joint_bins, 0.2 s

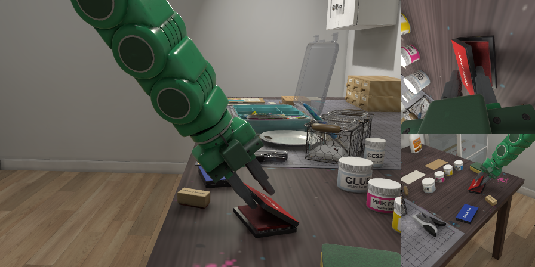R joints -2 14 19 26 -10 1 49, 761 -41 802, 53 20 -82, -77 -29 -57, 26. Camera 718 -626 1036, -8 97 -22, 100 9 0

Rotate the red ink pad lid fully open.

126 127 127 127 131 130 130 70
